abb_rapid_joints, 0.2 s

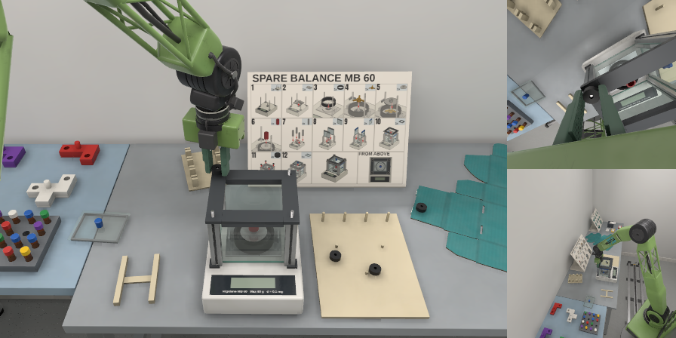R joints -2 22 117 0 41 165, 701 24 202, 0 0 -100, 30 -95 0, 25. Torso joints 577. Base. Camera 141 -451 814, 64 44 -64, 56 -83 -1
MoveAbsJ [-2.2,22.1,116.5,0.0,41.4,164.5], vmax, fine, tool0;
g_MoveTo 24.7;
Set_torso [576.7];
Set_base [0.0,0.0,0.0];

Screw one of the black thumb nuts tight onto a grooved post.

MoveAbsJ [-2.2,22.1,116.5,0.0,41.4,164.8], vmax, fine, tool0;
g_MoveTo 15.8;
